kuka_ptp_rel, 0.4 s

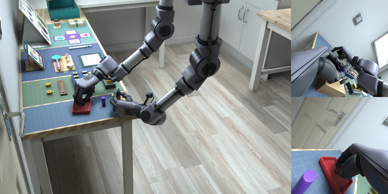R joints 0 -1 52 -78 31 58, 469 -110 30, 37 26 -89, 73 51 45, 5, tips 15 37 124, 21 57 125, 5 57 125, -12 43 56, -28 40 51. L joints -11 -9 56 119 -56 -58, 299 -77 75, 14 -99 0, -99 -14 0, 10, tips 15 -34 124, 21 -58 125, 5 -59 124, -12 -43 55, -28 -40 51. Torso joints 707. Base. Camera 444 1184 854, -18 -83 -53, -98 21 1

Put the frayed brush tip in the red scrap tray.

R: PTP_REL {A1 0.18, A2 -0.15, A3 -0.57, A4 0.59, A5 0.00, A6 -0.79}
R: GRIP(0.0)
R: SET_thumb({thumb_x -0.7, thumb_y -1.2, thumb_z 0.6})
R: SET_index({index_x 0.5, index_y 1.9, index_z 0.9})
R: SET_middle({middle_x 0.0, middle_y 1.2, middle_z 1.0})
L: PTP_REL {A1 0.00, A2 0.04, A3 0.05, A4 -0.01, A5 0.01, A6 0.05}
L: GRIP(0.0)
